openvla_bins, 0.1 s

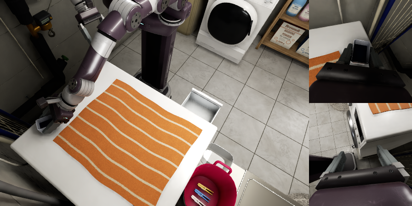R -255 -305 886, 39 81 43, -63 58 -52, 94. L -402 78 705, -72 60 34, -46 -79 42, 49. Camera 1700, 6 -51 -86

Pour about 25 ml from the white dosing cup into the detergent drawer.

128 128 128 128 128 128 255 131 124 123 128 128 127 119
